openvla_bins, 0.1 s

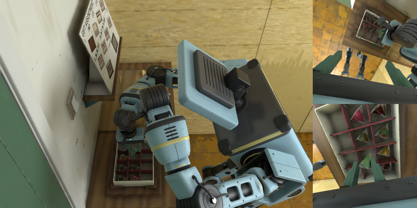R -95 200 1269, 12 68 72, -99 9 9, 30. L -12 102 985, -3 57 82, -19 -81 56, 110. Camera 1150, -1 -69 -72

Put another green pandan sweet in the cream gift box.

128 131 130 128 128 128 59 128 128 128 128 128 128 255
